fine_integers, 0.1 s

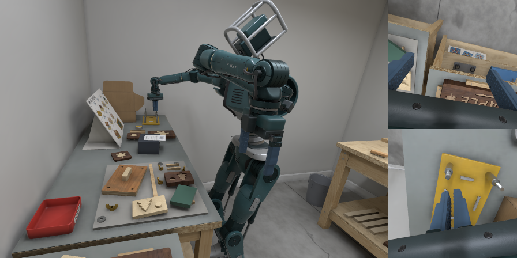R 423 -647 119, -2 -1 -100, 93 36 -2, 6. L 291 497 271, 0 0 -100, 0 100 0, 110. Base. Camera 586 909 498, -28 -91 -32, -96 27 7
42271,-64657,11852,-17717,-25813,218,600,29124,49692,27078,2,31407,10,11000,0,0,0

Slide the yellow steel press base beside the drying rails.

42241,-64640,11224,-17771,-25778,225,800,29132,49692,27077,3,31408,15,11000,5,0,0
